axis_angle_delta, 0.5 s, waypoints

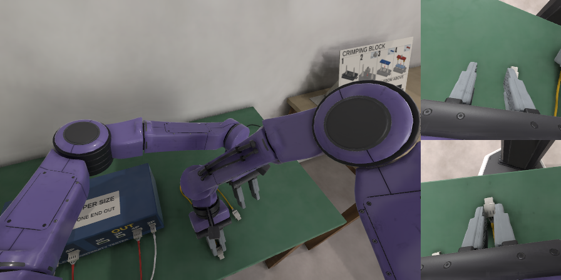R 275 -3 18, -45 -25 -86, -48 88 0, 15. L 405 -88 51, -44 -30 -85, -57 82 0, 42. Base. Camera 129 6 612, 67 5 -74, 8 -100 0

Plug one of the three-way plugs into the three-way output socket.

right position: -2.5 4.3 1.3; rotation: 0.08 0.32 0.94 0.3; gripper: 0.0
left position: -2.5 3.8 -0.1
base: 0.0 0.0 0.0
